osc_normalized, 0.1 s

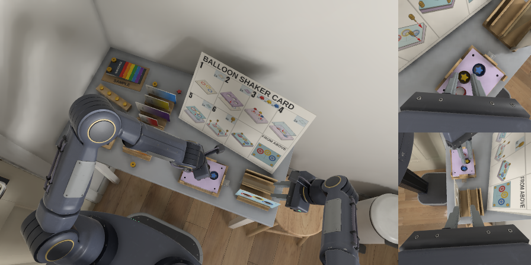R 442 -319 156, -4 49 -87, 100 7 0, 27. L 448 -77 41, 19 -23 -95, -78 -63 0, 30. Base. Camera 177 -126 1109, 33 11 -94, 41 -91 4

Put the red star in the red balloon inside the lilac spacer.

[0.000, 0.000, 0.000, 0.000, 0.000, 0.000, 0.51, 0.007, 0.006, 0.038, 0.008, 0.000, 0.007, 0.45, 0.000, 0.000, 0.000]
